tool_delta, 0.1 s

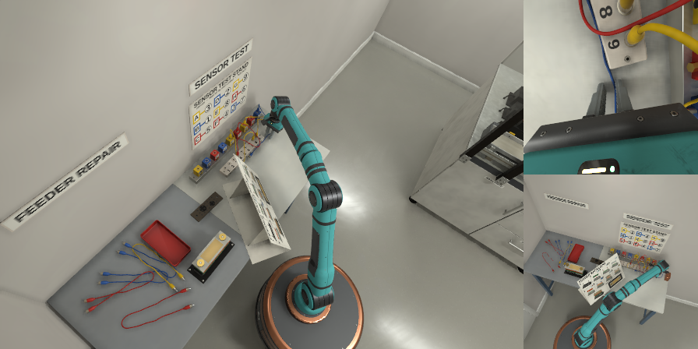R 237 1325 1060, -11 98 -14, -78 0 62, 18. Camera 1339, 13 85 51, 99 -15 0

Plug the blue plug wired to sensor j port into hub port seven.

R511476501501500494500
